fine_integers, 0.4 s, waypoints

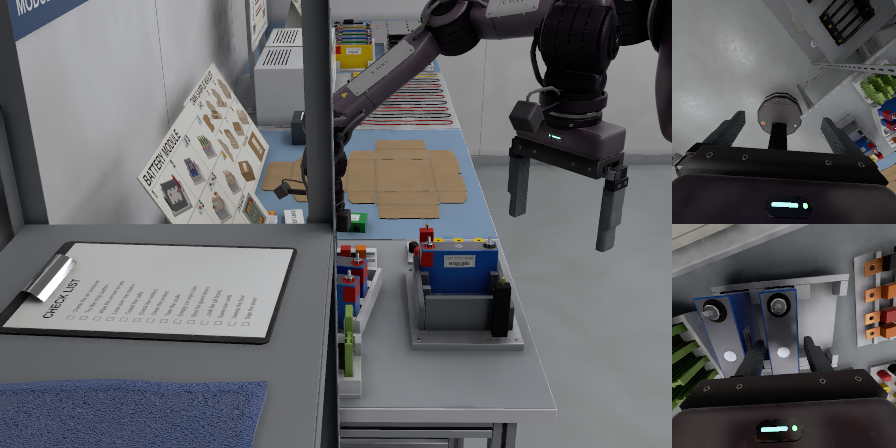R 384 -609 96, 0 0 -100, -79 -61 0, 56. L 513 -5 437, 0 0 -100, 0 -100 0, 110. Base. Camera 1227 492 829, -56 -71 -42, -78 62 -2
38375,-60921,9593,28179,-13885,-63,5590,51288,-525,43729,-31396,14,33,11000,0,0,0

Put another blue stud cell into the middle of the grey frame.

38366,-60915,8893,28256,-13760,60,5590,51211,-489,43781,-31404,20,17,11000,17,38,5
